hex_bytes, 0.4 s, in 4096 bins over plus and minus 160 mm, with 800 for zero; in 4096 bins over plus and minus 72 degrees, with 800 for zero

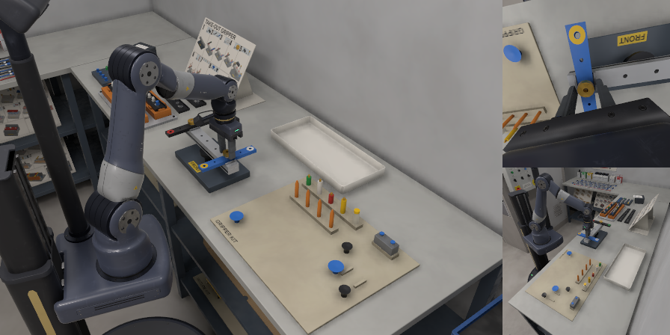R -102 840 1235, 0 100 0, -64 0 77, 38. Camera 972, -2 59 81, 100 3 0

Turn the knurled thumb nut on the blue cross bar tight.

8048028078028037F7FFF
